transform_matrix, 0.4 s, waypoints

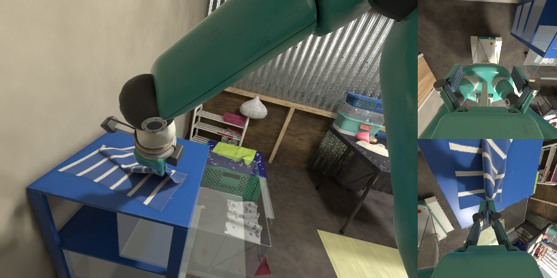R 406 -471 972, 8 -51 -85, -12 -86 50, 2. L 439 -7 1212, 0 0 -100, 0 -100 0, 96. Camera 298 -130 1257, 3 -88 -47, -97 -13 19
right matrix: 0.990 -0.122 0.077 0.406 -0.065 -0.856 -0.514 -0.471 0.128 0.503 -0.855 0.972; gripper: 0.002
left matrix: 1.000 -0.001 -0.001 0.439 -0.001 -1.000 0.000 -0.007 -0.001 0.000 -1.000 1.212; gripper: 0.096

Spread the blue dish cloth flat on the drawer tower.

right matrix: 0.984 -0.151 0.093 0.408 -0.074 -0.827 -0.557 -0.448 0.161 0.542 -0.825 0.922; gripper: 0.004
left matrix: 1.000 -0.001 0.000 0.439 -0.001 -1.000 -0.001 -0.007 0.000 0.001 -1.000 1.212
